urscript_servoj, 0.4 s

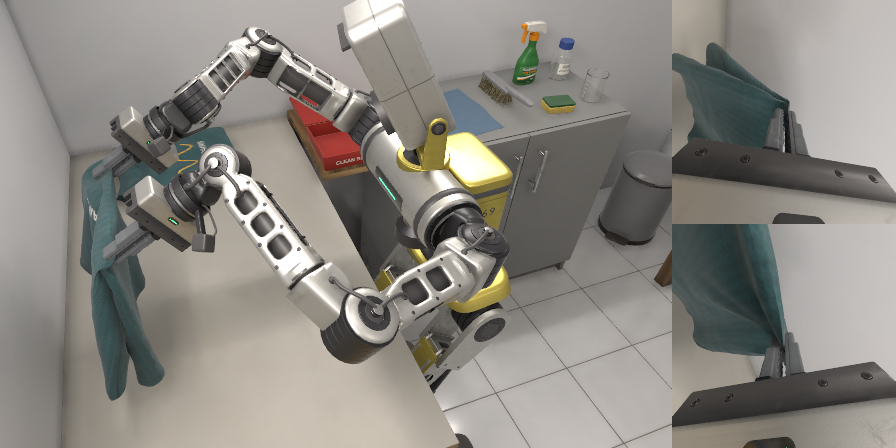R joints 127 28 -103 88 -111 66 -23, 616 -110 1185, 87 0 -50, 50 0 87, 6. L joints 104 26 -69 88 49 -87 -34, 610 104 1190, 86 0 -50, 50 0 86, 5. Torso joints 334. Base. Camera 498 729 1748, -26 -69 -68, -93 36 -1
servoj([2.2197, 0.4806, -1.8040, 1.5336, -1.9407, 1.1602, -0.3951]) # right
rq_move(242) # right
servoj([1.8140, 0.4452, -1.2029, 1.5427, 0.8623, -1.5163, -0.5884]) # left
rq_move(244) # left
set_torso([0.334])
set_base([0.000, 0.000, 0.0000])

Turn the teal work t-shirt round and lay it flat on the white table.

servoj([2.2183, 0.4755, -1.8038, 1.5315, -1.9431, 1.1618, -0.3903]) # right
rq_move(245) # right
servoj([1.8115, 0.4510, -1.2015, 1.5476, 0.8625, -1.5144, -0.5906]) # left
rq_move(251) # left
set_base([0.004, 0.000, -0.0218])
